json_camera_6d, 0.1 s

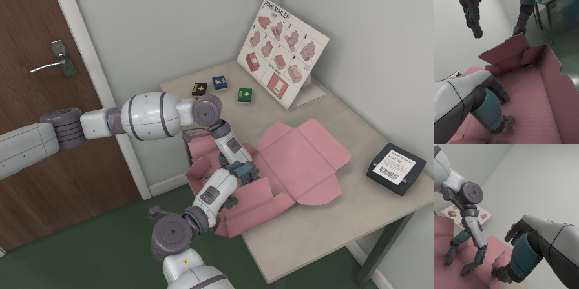R 60 111 857, 55 10 83, 44 -88 -19, 69, tips 20 13 153, 30 103 155, 6 103 155. L 64 114 1047, 9 68 72, -74 -44 51, 39, tips 21 -28 153, 30 -87 155, 6 -88 155. Base. Camera 864, -7 -69 -72
{"right": {"position": [0.060, 0.111, 0.857], "rotation": [-0.709, -0.473, 0.523, 0.445, -0.876, -0.188], "gripper": 0.069, "thumb": [0.020, 0.013, 0.153], "index": [0.030, 0.103, 0.155], "middle": [0.006, 0.103, 0.155]}, "left": {"position": [0.064, 0.114, 1.047], "rotation": [-0.666, 0.581, -0.468, -0.741, -0.441, 0.506], "gripper": 0.039, "thumb": [0.021, -0.028, 0.153], "index": [0.030, -0.087, 0.155], "middle": [0.006, -0.088, 0.155]}, "base": [0.000, 0.000, 0.000]}

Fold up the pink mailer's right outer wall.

{"right": {"position": [0.060, 0.109, 0.865], "rotation": [-0.709, -0.475, 0.520, 0.447, -0.874, -0.189], "gripper": 0.069, "thumb": [0.022, 0.013, 0.153], "index": [0.030, 0.103, 0.155], "middle": [0.006, 0.103, 0.155]}, "left": {"position": [0.065, 0.127, 1.061], "rotation": [-0.665, 0.579, -0.471, -0.741, -0.433, 0.514], "gripper": 0.035, "thumb": [0.023, -0.032, 0.153], "index": [0.030, -0.086, 0.155], "middle": [0.006, -0.087, 0.155]}, "base": [0.000, 0.000, 0.000]}
